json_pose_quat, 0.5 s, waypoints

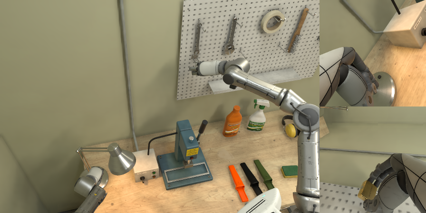R 860 -65 613, 82 1 -58, 5 99 10, 34, tips 14 24 134, 26 74 135, 7 75 135, -12 46 60. L 647 511 140, 16 7 -98, -89 45 -11, 0, tips 22 -48 87, 19 -50 134, 7 -47 80, -11 -43 71. Camera -194 399 1560, 66 -17 -73, -24 -97 1
{"right": {"position": [0.860, -0.065, 0.613], "rotation": [0.459, 0.047, 0.887, 0.032], "gripper": 0.034, "thumb": [0.014, 0.024, 0.134], "index": [0.026, 0.074, 0.135], "middle": [0.007, 0.075, 0.135], "ring": [-0.012, 0.046, 0.060]}, "left": {"position": [0.647, 0.511, 0.140], "rotation": [0.086, -0.525, 0.847, -0.015], "gripper": 0.000, "thumb": [0.022, -0.048, 0.087], "index": [0.019, -0.050, 0.134], "middle": [0.007, -0.047, 0.080], "ring": [-0.011, -0.043, 0.071]}}

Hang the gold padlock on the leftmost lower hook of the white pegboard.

{"right": {"position": [0.876, -0.067, 0.631], "rotation": [0.447, 0.055, 0.893, 0.008], "gripper": 0.019, "thumb": [0.016, 0.047, 0.128], "index": [0.025, 0.064, 0.133], "middle": [0.006, 0.064, 0.131]}, "left": {"position": [0.648, 0.511, 0.140], "thumb": [0.023, -0.048, 0.087], "index": [0.018, -0.052, 0.135]}}
